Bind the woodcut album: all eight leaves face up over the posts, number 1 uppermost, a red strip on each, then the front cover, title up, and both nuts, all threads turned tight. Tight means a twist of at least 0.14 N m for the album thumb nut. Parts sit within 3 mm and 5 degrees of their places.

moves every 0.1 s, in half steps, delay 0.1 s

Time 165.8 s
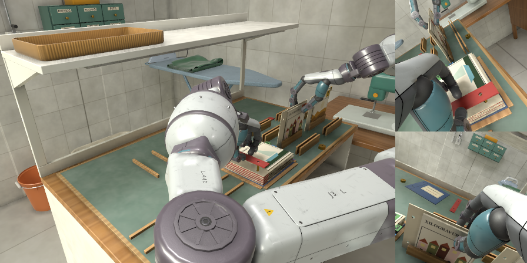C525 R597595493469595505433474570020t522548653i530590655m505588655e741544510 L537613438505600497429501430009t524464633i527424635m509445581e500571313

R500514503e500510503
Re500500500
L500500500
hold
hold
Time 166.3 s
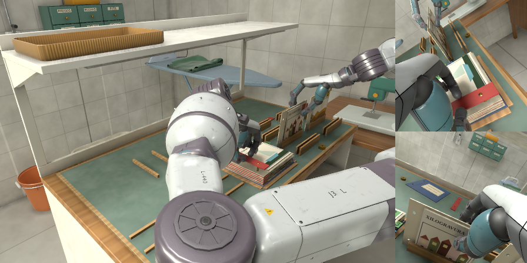C525 R597598494469595505433474570020t522548653i530590655m505588655e741546510 L537614438505600497429501430009t524464633i527424635m509445581e500571313

L500502500
L500506500497500500500
L500512500
L500516500497500500500
L500518500496500501500
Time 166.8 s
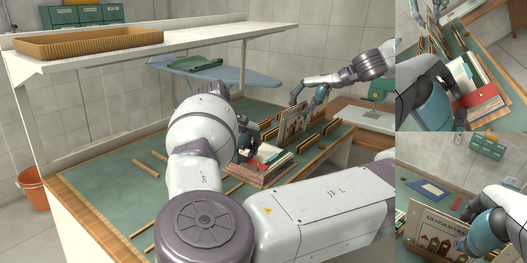C525 R597598494469595505433474570020t522548653i530590655m505588655e741546510 L537615438505600495429500430009t524464633i527424635m509445581e499571314

L501518502
L501514502497498500500
L500508500
hold
hold
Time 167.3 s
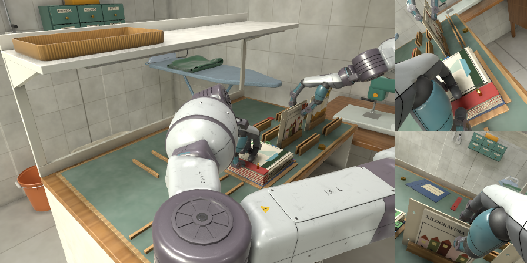C525 R597598494469595505433474570020t522548653i530590655m505588655e741546510 L537619438505600493429499429009t524464634i527424635m509445581e499571315

Rt505522491i499493500m500495500
hold
hold
Rt502511494i500495499
Rt503515491i500492498m501498499
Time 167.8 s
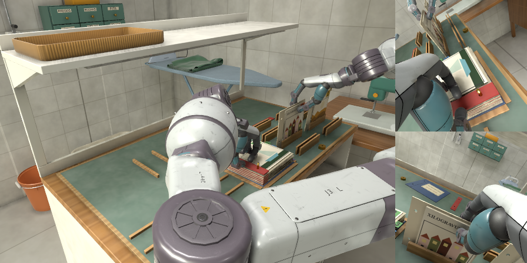C525 R597598494469595505433474570001t525564647i530586656m505585655e741546510 L537619438505600493429499429009t524464634i527424635m509445581e499571315

Rt504519487i501488497m501497498
Rt505522484i501486496m501495497
Rt505524482i500483495m501494497
Rt504525482i499482495m500492497
Rt502522486i498483496m500490498
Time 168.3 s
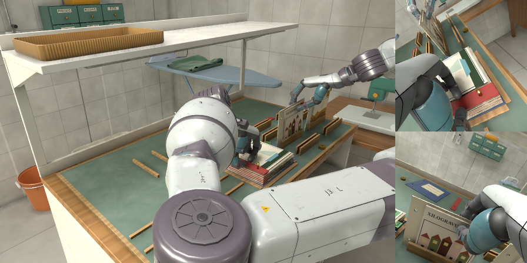C525 R597598494469595505434474570000t527568644i531586655m507586654e741546510 L537619438505600493429499429009t524464634i527424635m509445581e499571315

hold
hold
R502494499 Lt500498499i500502499
R502484499 Lt501500500i500501500
R500470500 Lt500501500i500499500
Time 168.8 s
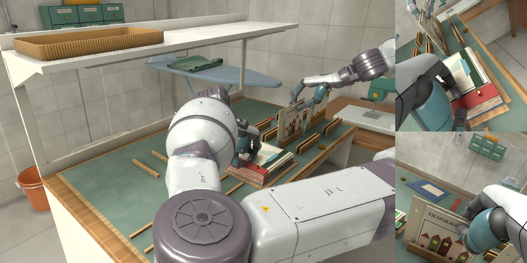C525 R597596494468595506433474570000t526568645i530587655m506586655e742546510 L537619438505600493429499429009t524464634i527424635m509445581e499571315

R500458500497502497500
R502452499491500492500e495460488 L500498500t500502500i500498500
R500454497487500488500e489454488 L500492500t500502500i500497500
R499460496480500483500e484456490 L500476500t500502500i499495500m500500501
R498468494476498479500 L497462497t499500500m500501506
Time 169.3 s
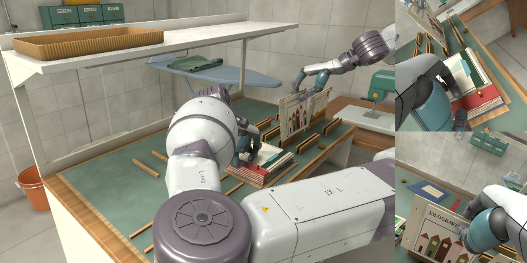C525 R597586493474597499432483572000t526569644i529587655m506584655e741539508 L537618438505600493429499429013t524467634i527421635m509445581e499571315

R493474492473498476500 L485456492504502499500t500499500m500500507
R491480489472500474500 L471456485510502494500m500500508
R486488483472500474500 L452470476518500490500m500500506
R483494478473498476500e443482505 L436486466524500487500m500500505e536496429
R480500475473498476500e437484504 L432502461525502486500i500500501e537500430
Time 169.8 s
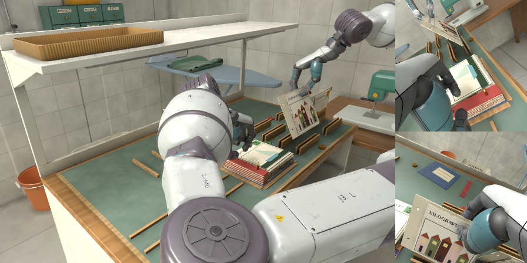C525 R596581488498596472432520570000t526569644i529587655m506584655e728530509 L528608434511599505429511430014t524466634i526418635m509446591e503570304

R478504474473498476500 L437510465522502486500
R475510474472498474500 L453514477515500490500
R473516473472498474500 L471510488510500494500
R472520468473500476500 L488504495
R470522465473500476500
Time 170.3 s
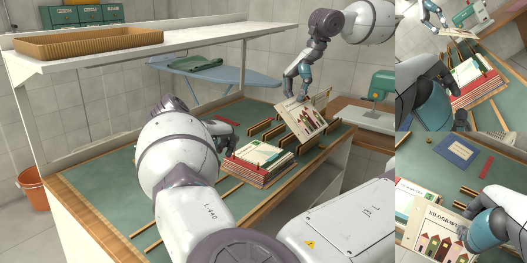C525 R590584480520584449439551561000t526569644i529587655m506584655e710531511 L517609429519596518430527434014t524466634i526418636m509446593e508569295

R469522461473498476500e423516503
R466526461470498475500e425520502
R462528459472498477500
R460532458473498476500
R456534459473500476500
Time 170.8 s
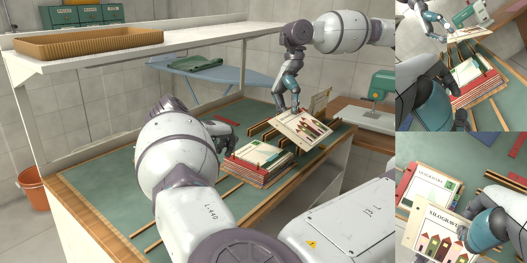C525 R582589468537562431453577543000t526569644i529587655m506584655e688538511 L517609429519597518430526434014t524466634i526418636m509446593e508569295

R452538460472500474500
R441542466473498476500e402548485
R429544474475498477500e395548477
R417540490479500482500
R413536507483500486500
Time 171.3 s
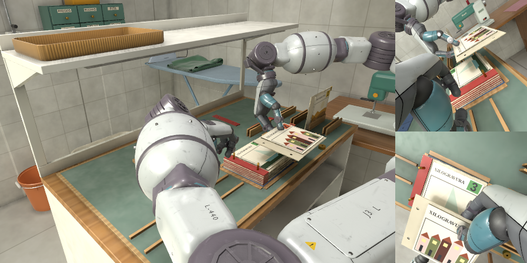C525 R565599460548535419471593523000t526569644i529587655m506584655e662551506 L517609429519597518430526433014t524466634i526418636m509446593e508570295

R418528521488500489500
R427522526491500492500
R448512522e437516465
R471506515499500498500
R488500508
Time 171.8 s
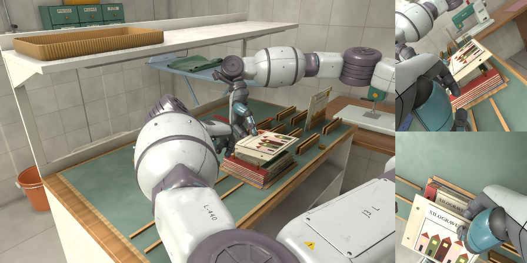C525 R549603465550525417477596515000t526569644i529587655m506584655e643559498 L517609429519597518430526434014t524466634i526418636m509446593e508570295

hold
hold
hold
R500500500
Re500520503
Re500544506
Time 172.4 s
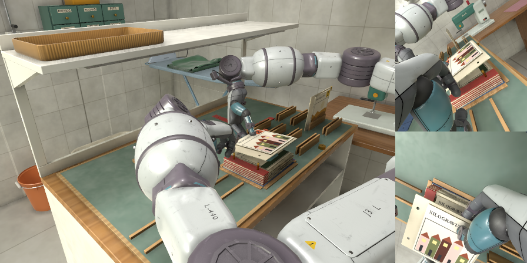C525 R548603466550525417477596516000t526569644i529587655m506584655e641559496 L517609429519596518430526434014t524466634i526418636m509446593e508569295

Re498554504
Re496554501
Re496552498
R500500500e495548497
Re495528497 L500500500
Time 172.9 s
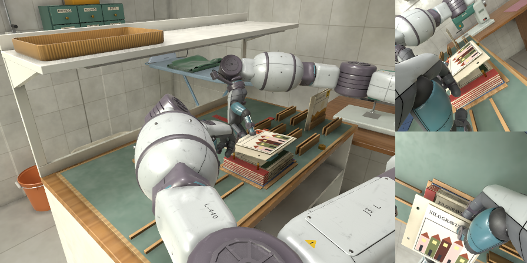C525 R548604466550526417477596516000t526569644i529587655m506584655e641572497 L517609429519596518430526434014t524466634i526418636m509446593e508569295

R500500500
L500500500
hold
hold
R500500500501500502500
R500502500506500500500e505478503
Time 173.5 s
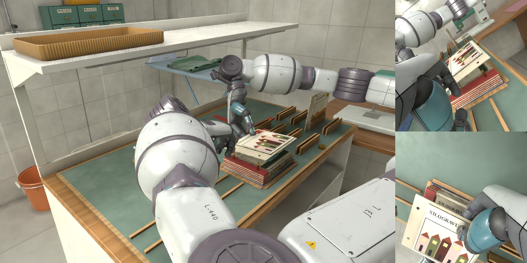C525 R548604466550526417477596516000t526569644i529587655m506584655e641575497 L517609429519596518430526434014t524466634i526418636m509446593e508569295

R499502498511500501500e505464503
R497502497517498501500
R498504494517498498500e496460495
R498504494516500494500
R497502497513500494500e492466491
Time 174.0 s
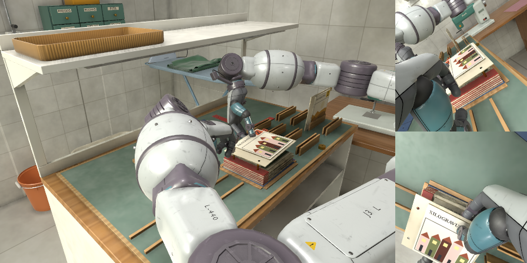C525 R548605465551534421477594525000t526569644i529587655m506584655e641568497 L517609429519596518430526434014t524466634i526418636m509446593e508570295

R499502498509500495500e493472492
hold
R498500501
Rt501503499i501492499m499498499
Rt501502500i501488498m499496499
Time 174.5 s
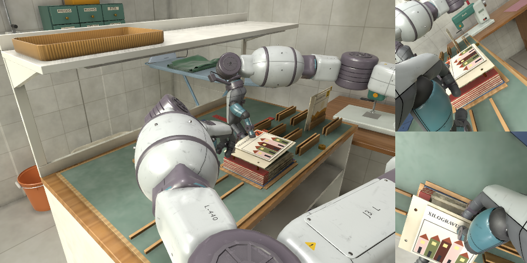C525 R548605465552537423480593532000t526568644i530587655m506585655e639562495 L517609429519596518430526434014t524466634i526418636m509446593e508570295

Ri500485497m499495498
Rt501505499i500483496m500493497
R501500502t502509497i499482495m500492497
Rt502513494m501491496
hold
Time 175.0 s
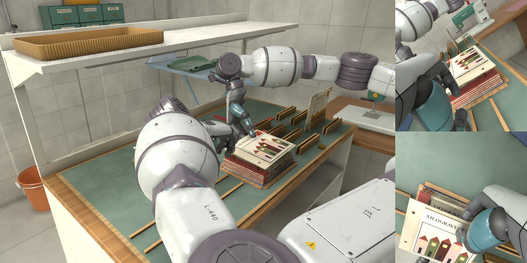C525 R548605465552537423480593532000t526565647i531584655m505585655e639562495 L517609429519596518430526434014t524466634i526418636m509446593e508570295

R500500503
Ri499497499m501499500
R500500500i499495498
Ri498494497m501498500
Rt501509495i498489497m501494499
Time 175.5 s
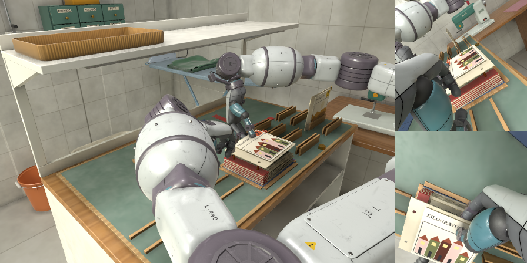C525 R548605465552537423480593532000t526567646i530587656m506586655e639562495 L517610429519596518430526434014t524466634i526418636m509446593e508570295

R502498499i499485496m500492498
Rt500507495m500491497
hold
hold
hold
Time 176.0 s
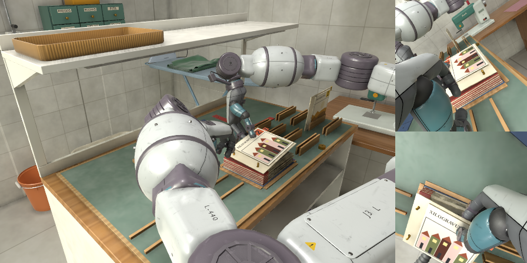C525 R548605465552537423480593532000t526566646i529586655m506583654e639562495 L517610429519596518430526434014t524466634i526418636m509446593e508570295

R498502501500500497500 L503502503
R498502501500500494500 L508504506
R497504500499500493500 L513508512
R496504498498498491500 L517510517
R497504500498498491500 L521512521
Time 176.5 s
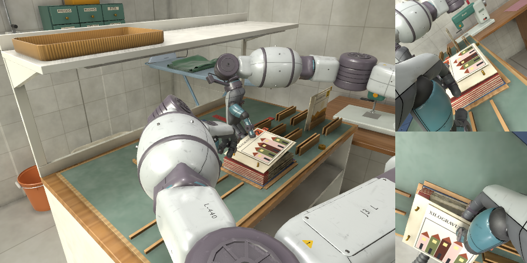C525 R547606465554535423484594531000t526566646i529586655m506583654e637562494 L519611430519596518430526434014t524466634i526418636m509446593e508570296

R497502500499498493500 L525514523
L527514524
L525514523
L520514520
L519512515
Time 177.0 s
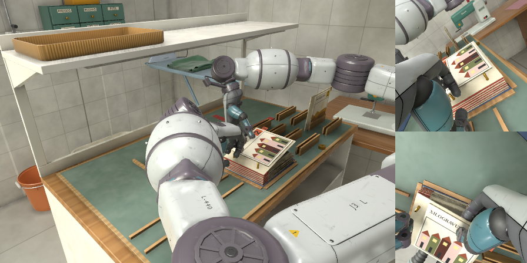C525 R547606465556532424487594531000t526566646i528586655m506583654e634563491 L526615437519597518430526433014t524466634i526418636m509446593e505570301

L512510511
L508508506
L504506505
L503504503
hold
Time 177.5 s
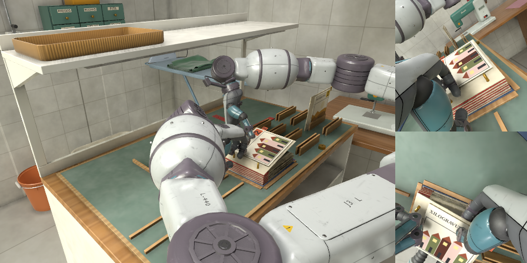C525 R547606465556532424487594531000t526566646i528586655m506583654e634563492 L528617439519597518430526433014t524466634i526418636m509446593e504570303

hold
hold
Rt495476509i500506500m500508500
Rt493465510i500508500m500511500
Rt493463509i500511500m500511499
Rt497485503i500506500m500509500
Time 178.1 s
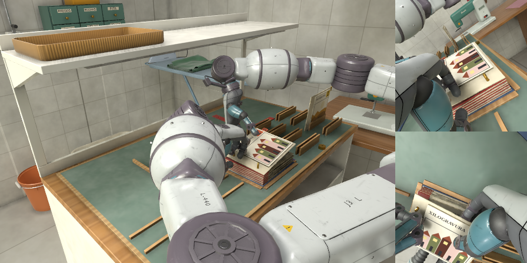C525 R547606465556532424487594531027t521542655i529591655m506587654e634563492 L528617439519596518430526433014t524466634i526418636m509446593e504570303

Rt502508498i500498500m500508501
Rt503517497i500494500m500506503
Rt503515497m500502503
Ri500497500m500498503
Ri500497500m500497502
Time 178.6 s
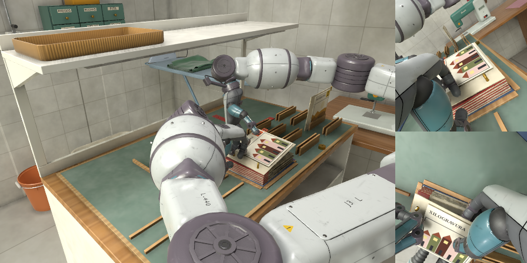C525 R547605465556533424487594531021t522548653i528590655m506588655e634563491 L528617439519596518430526433014t524466634i526418636m509446593e504570303

Ri500496500m500496501
Ri500496500m500497499
Rm500499497
R500500500i500499500m500501498
Ri500501500m500502499
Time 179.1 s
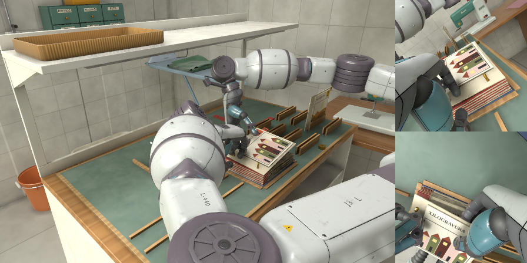C525 R547606465556532424487594531016t522549653i528586655m506585654e634563491 L528617439519596518430526433014t524466634i526418636m509446593e504570303

Ri500504499m500502500
R497500503500502500500i500505499m500504501
R494500508500504500500i500503500m500506501
R486502517500506500500i500500501m499507501
R479502524500508500500
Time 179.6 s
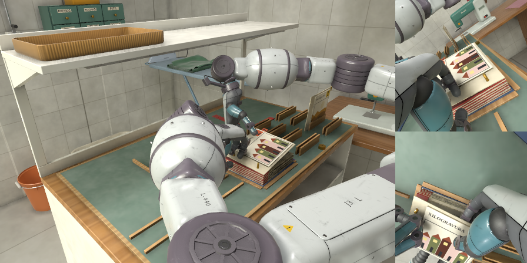C525 R546606467554532422488594531019t522549653i528591654m506588655e633563491 L528617439519597518430526433014t524466634i526418636m509446593e504570303

R474502531500512500500i500498500e480494483
R472498532498514501500i500498500m501500500
R475494532498516504500i500496499m501496500
R479496531501518507500i500498500m501492499 L500498500
R488500532506514513500i501500500 L499488498
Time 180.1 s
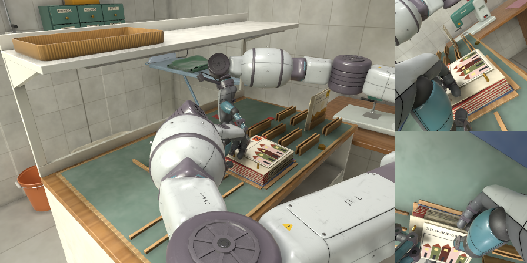C525 R539605474544533416490594531019t522549653i528588654m506590655e630563488 L528617439519596518430526433014t524466634i526418636m509446593e504570303

R497512530511510519500t500499500i501502500m500498499 L497480497
R505524527520504523500t499499500m499502500 L496470501
R513532524524500524500 L494466511
R517530522528496526500e569478546 L494468532498500501500
R524524521530496525500m500501500e576474545 L496476556497502503500
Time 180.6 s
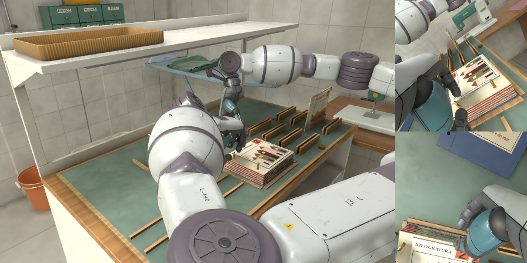C525 R539611481532552421475585546019t521548653i529589654m506588654e640562496 L527610440519597518430526433014t524466634i526418636m509446593e504570303

R531508521530496525500 L499486584495502504500
R540496521528496526500 L500496601495502504500
R549478523528496526500 L504502608495502507500
R558468527527496524500e603456532 L507502608495502507500e469506617
R563456535528494523500 L510504608497502505500e478504618
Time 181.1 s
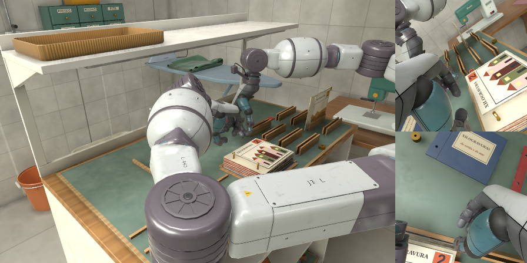C525 R549612488521577440455562564020t521548653i529589654m506588654e662555507 L527608464516598513428521434014t524466634i526418636m509446593e495573328

R568452547528494523500 L508504610498502507500
R570450559525496523500 L510508608497502505500
R571450566524496521500e615474516 L511506610495500507500
R571450568523496520500e610478510 L511508610497500508500
R571448568523496520500e606484506 L510506608498502507500
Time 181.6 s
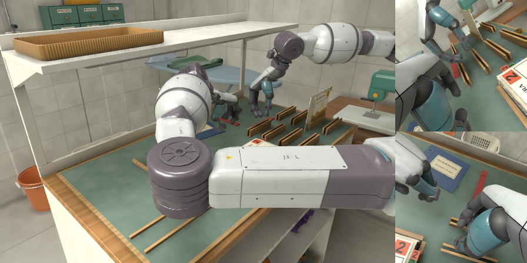C525 R566600503505592462442534574020t521548653i529589654m506588654e691545513 L529609492511599509426514435014t524466634i526418636m509446593e492574359

R570454571521496518500e606494503 L510510608497502505500
R569454573521496518500e605496499 L511508610497502505500
R573462572520496517500e605506496 L511510610497502508500
R578466568520496517500e610512492 L510508608497502508500
R585468558520496517500e613516486 L510508608497502508500
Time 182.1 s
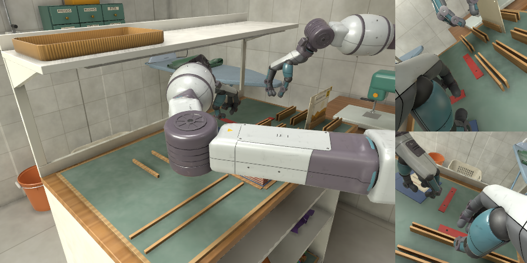C525 R586588524488598483435505576020t521548653i529589654m506588654e726544513 L532612524506600504423507436014t524466634i526418636m509446593e499573397

R593470549520496517500e618518480 L510510606498500507500
R601478534517498517500e624522471 L510520590497500505500
R605480520516498515500 L505526573498502504500
R607486504513498512500 L502534548
R608490496512498511500e618530450 L501538526501500504500
